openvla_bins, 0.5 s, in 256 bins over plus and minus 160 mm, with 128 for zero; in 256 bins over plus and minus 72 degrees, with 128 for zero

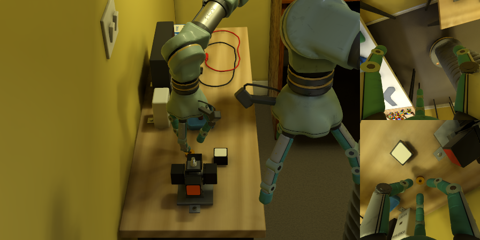R 23 48 1283, 7 79 60, -97 19 -15, 34, tips 0 -25 146, 22 12 147, -22 12 147. L 184 71 809, 7 79 60, -21 -58 79, 142, tips 0 82 147, 71 -41 147, -71 -41 147. Camera 862, -7 -80 -60

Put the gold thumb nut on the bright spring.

129 136 134 128 128 128 61 128 128 128 128 128 128 128 128 128 128 128 128 128 128 128 255 128 128 128 128 128 128 128 128 128
